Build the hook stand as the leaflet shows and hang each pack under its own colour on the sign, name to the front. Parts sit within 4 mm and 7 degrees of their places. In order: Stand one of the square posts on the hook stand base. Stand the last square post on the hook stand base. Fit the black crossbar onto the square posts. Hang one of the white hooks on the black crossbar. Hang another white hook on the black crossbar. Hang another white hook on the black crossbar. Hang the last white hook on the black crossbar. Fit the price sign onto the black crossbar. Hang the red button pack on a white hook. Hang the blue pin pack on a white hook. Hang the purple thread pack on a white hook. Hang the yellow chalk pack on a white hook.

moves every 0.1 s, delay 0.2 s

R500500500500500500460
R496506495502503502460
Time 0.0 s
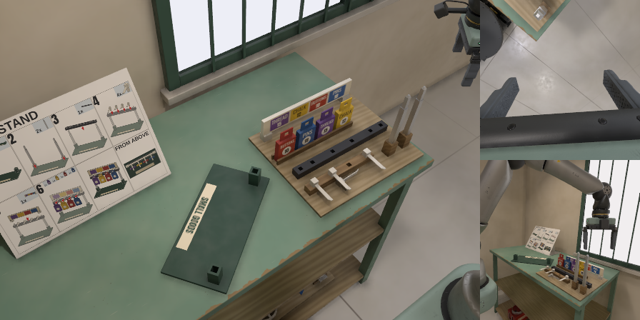C550 R634681474507600505512494599110e625599383

R490514488506509506460
R486519484513512507466
R484522484521513506500
R483524483526513505500
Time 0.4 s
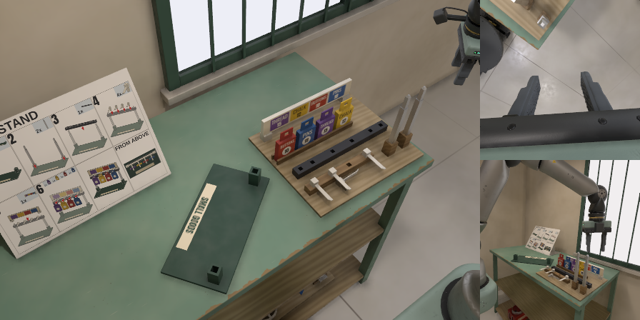C550 R631685470502599512521488597038e625598380

R484523483527512505500
R485520485521510507500
R487516487511507510500
R489515489505506511500
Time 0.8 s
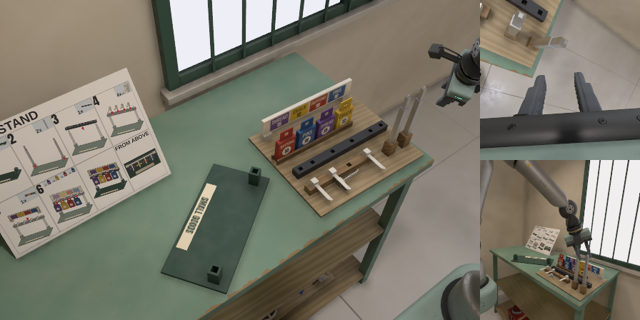C550 R624696463500588547541457581036e622591363

R489515490503506511500
R488517490501507513500
R486522489496509519500
R483525490492511524500
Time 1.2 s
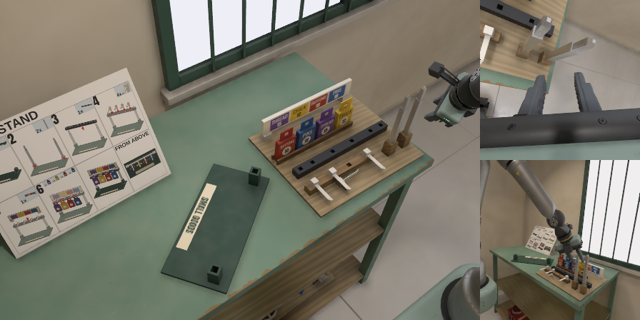C550 R618703458491583555556459572036e624591360

R481527495491513525500e545516524
R483527500493513522500e558524527
R488522504497511516500e573534522
R493513506499508510500e572539514
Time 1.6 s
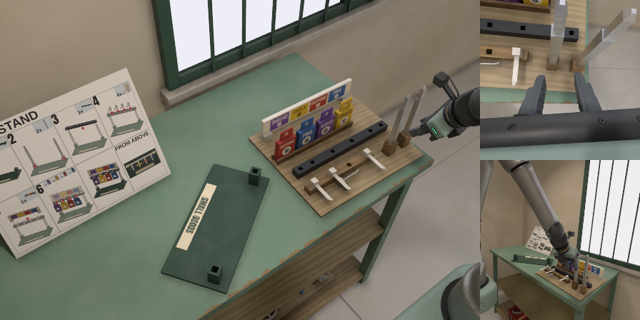C550 R611714454472582550577489562036e640595368

hold
hold
R499499500501500500500
hold
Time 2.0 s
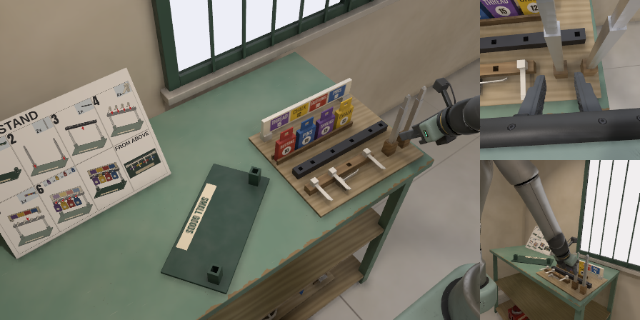C550 R608719456466579551584500555036e665608374

hold
R495510506
R492520512
R491523516
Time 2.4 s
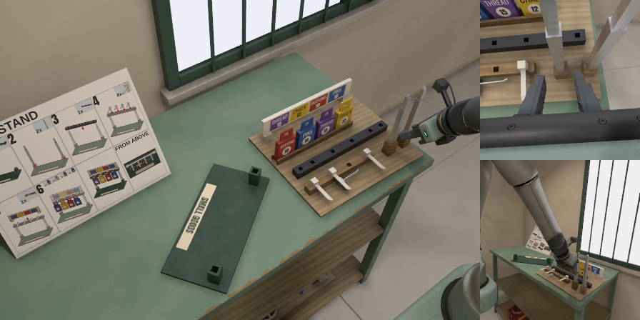C550 R608719456467579552584500555036e667609374

R490521514
R493517511e512526520
R496512507
R498506504
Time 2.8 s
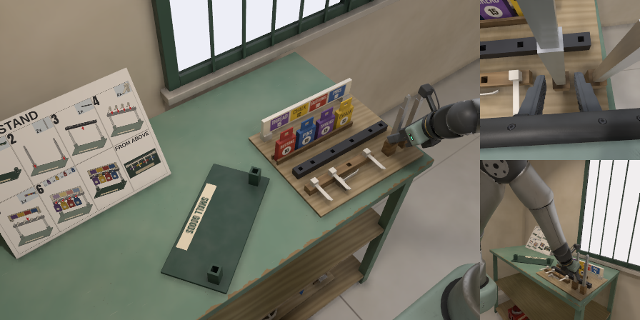C550 R604729463466579551584500555036e675623386

hold
hold
R499500499500500500464
hold
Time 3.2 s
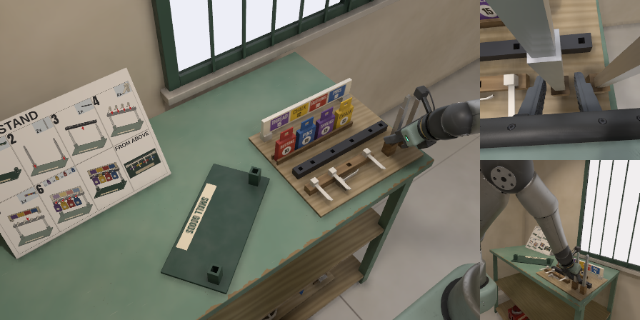C550 R603732464466579552584500555036e677628390

hold
hold
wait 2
R500488500
R500477500
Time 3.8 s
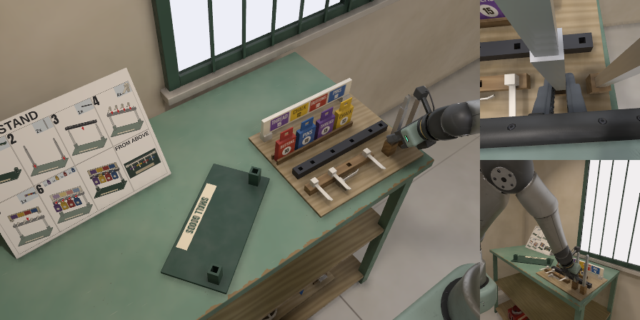C550 R603732464467579552584500555013e677628390

R500473499e471463483
R499474499e466463482
R491477493500499500500e467468484
R481482485500497500500e474477486
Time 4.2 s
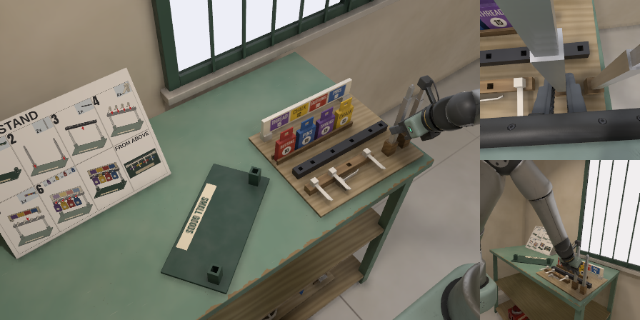C550 R603722464466579552584500555013e669617385

R470488478500495500500e490490491
R461494470500493500500e502500498
R458497467500493500500e506506505
R458499467500493500500e505508510
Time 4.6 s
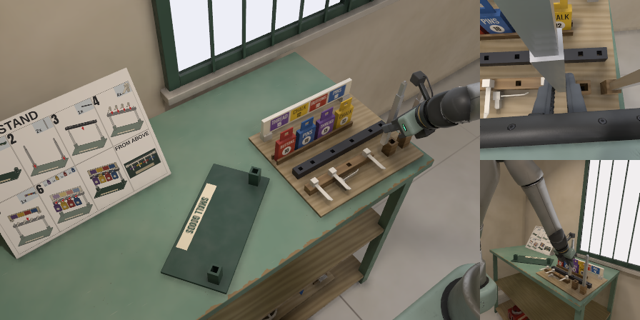C550 R593715456464579550581500559013e659607379

R458500467500492500500e500508514
R457500467500492501500e495507516
R457501467500493501500e490507519
R457501467500493500500e485506521
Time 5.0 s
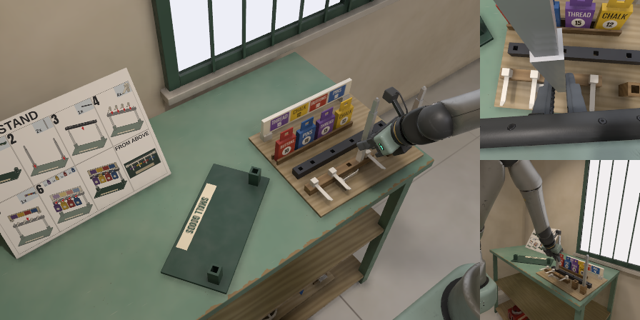C550 R574715441458579545573499568013e660610383

R458500467500492500500e480505521
R458500466499492500500e475504521
R457500466499493500500e471505522
R457501467500493500500e467505521
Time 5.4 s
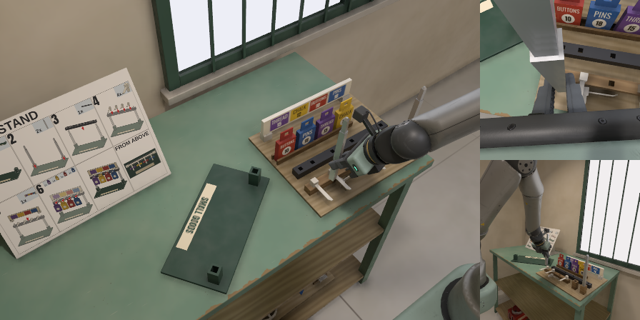C550 R555715426453579540565500576013e653612392

R458501467500493501500e463504519
R458500466500493501500e461504517
R458500466500492500500e459505515
R458500467500492500500e457506512
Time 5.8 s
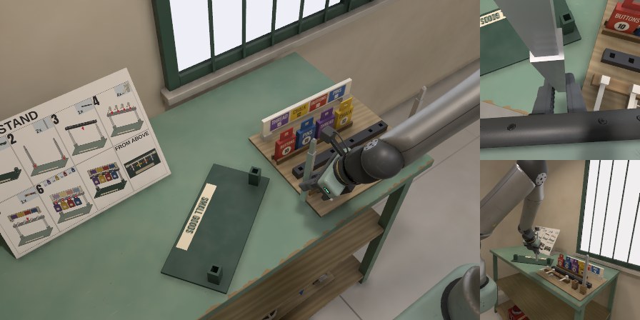C550 R535716411449579535557500582013e639614401

R458500467500493500500e456506509
R458500467500493500500e455507507
R458500466500493500500e455508504
R458500466500493500500e456509502
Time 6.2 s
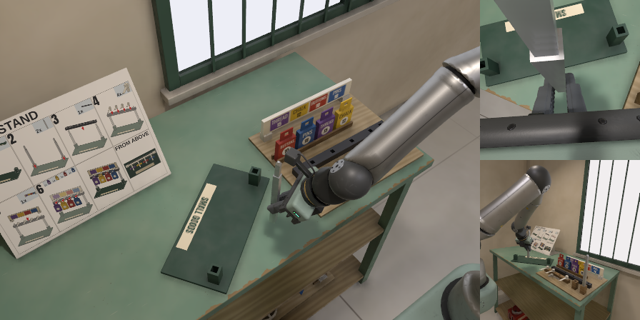C550 R516716396446579529547500588013e619617407

R460500468500493500500e458509499
R463500470500493501500e462509497
R472500477500495501500e471508497
R481500485499497500500e482505498
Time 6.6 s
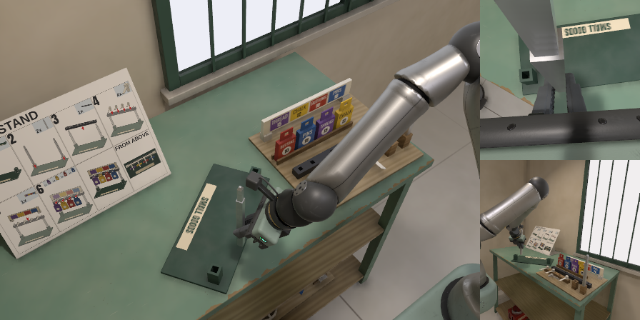C550 R498716382443579523537500593013e599621408

R491499493499498500500e492502499
Re498501500
hold
hold
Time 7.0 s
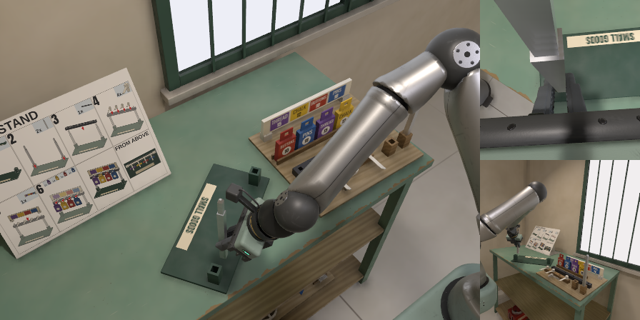C550 R491716376442579520533500594013e590623407

R494502492
R488504485
R488506486501500500500
R493507492
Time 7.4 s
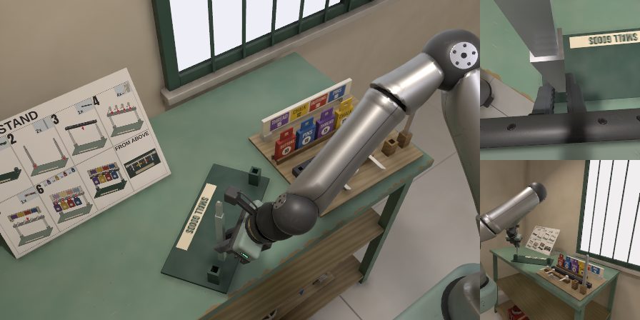C550 R489717374442579520533501594013e588623406

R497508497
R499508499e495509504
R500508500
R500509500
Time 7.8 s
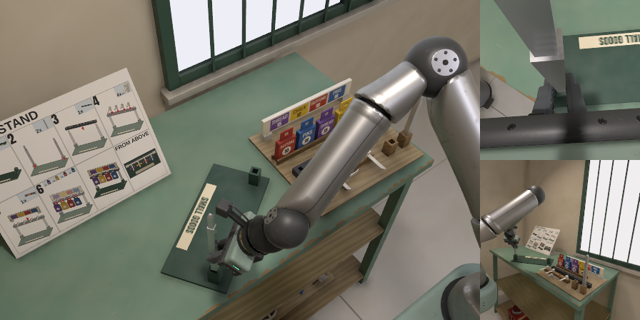C550 R486720371442579520533500594013e582626405

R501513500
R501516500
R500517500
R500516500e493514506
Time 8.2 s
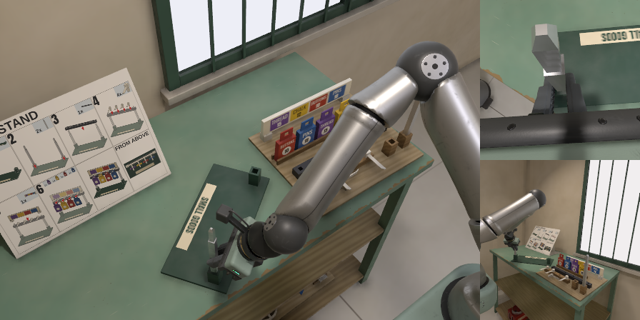C550 R486725371442579520533500594013e579630407

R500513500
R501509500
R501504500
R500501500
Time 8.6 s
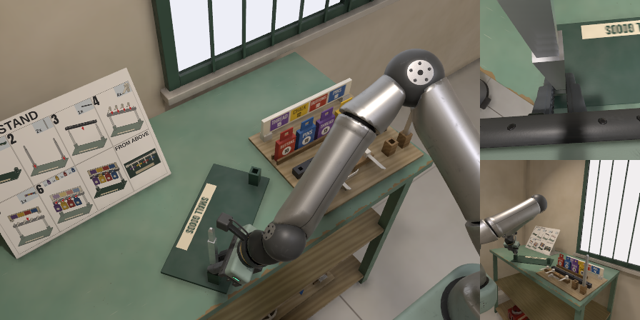C550 R486732371442579520533500594013e576635409

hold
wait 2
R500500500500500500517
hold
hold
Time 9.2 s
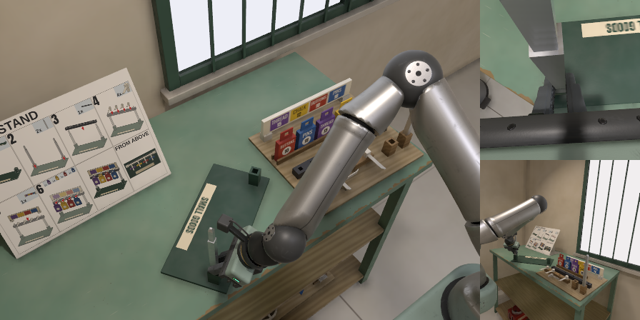C550 R486732371442579520533500594013e576636409

hold
hold
hold
hold
